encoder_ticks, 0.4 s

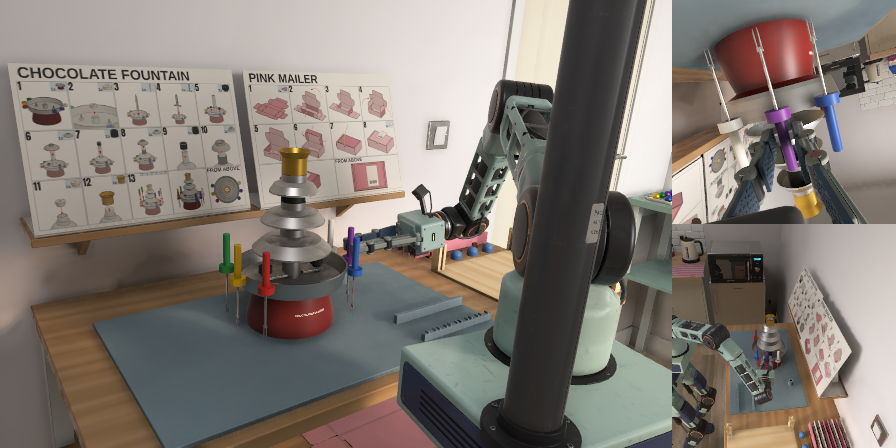R joints 32 67 4 76 59 99 33, 538 -5 994, 0 99 -12, -100 0 0, 22. Torso joints 403. Base. Camera -390 497 1358, 86 -42 -29, -42 -90 5
2409,2811,2096,2915,2721,3175,2427,22,403,0,0,2048

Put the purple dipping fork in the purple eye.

2419,2817,2093,2894,2714,3191,2435,22,403,0,0,2048
